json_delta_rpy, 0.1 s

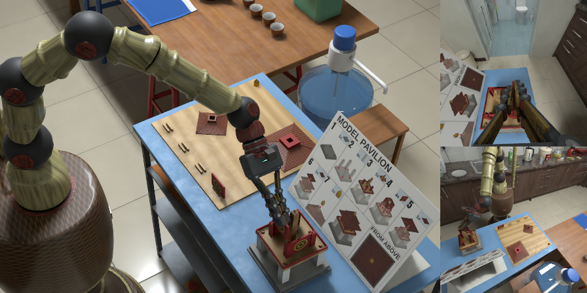R 550 -446 226, 4 -73 -68, -100 -6 0, 5. Camera 22 -1242 1507, 28 62 -73, 91 -42 -1

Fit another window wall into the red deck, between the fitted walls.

{"arm": {"position": {"x": 0.2, "y": -0.4, "z": -2.5}, "grip": 0.00}}
